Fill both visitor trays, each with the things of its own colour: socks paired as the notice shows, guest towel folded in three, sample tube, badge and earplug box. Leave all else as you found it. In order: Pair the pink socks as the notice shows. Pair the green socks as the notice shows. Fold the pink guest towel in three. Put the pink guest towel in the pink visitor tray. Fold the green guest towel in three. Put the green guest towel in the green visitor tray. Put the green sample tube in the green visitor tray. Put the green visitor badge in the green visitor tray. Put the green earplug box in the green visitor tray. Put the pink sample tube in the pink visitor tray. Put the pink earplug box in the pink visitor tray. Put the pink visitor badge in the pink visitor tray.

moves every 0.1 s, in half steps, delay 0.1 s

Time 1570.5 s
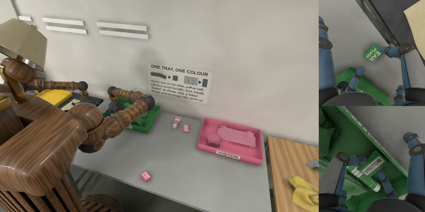C536 R407765564501600503406500535050t500466679i615500677m500535679r360500661e477670488 L343760575500600499404500528072t500546679i643500660m500454679r355500659e252663531

L502498497
hold
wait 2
R502496497
L502498497
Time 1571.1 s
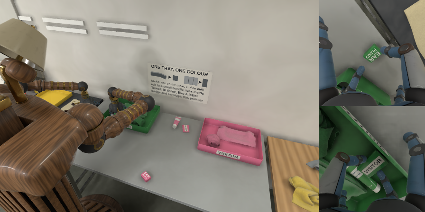C536 R407765564501600503406500535050t500466679i615500677m500535679r360500661e477671488 L343761575500600499404501528072t500546679i643500660m500454679r355500659e252664531

hold
hold
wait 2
R501500498 L501500498
R501502498 L501504498
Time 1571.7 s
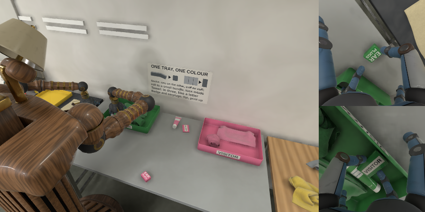C536 R407765564501600503406500535050t500466679i615500677m500535679r360500661e477671488 L343761575500600499404501528072t500546679i643500660m500454679r355500659e252664531

R501502496 L501506498
R501504496 L500506497
R501504498 L500506497502498501500
R501504498e491500506 L500508497
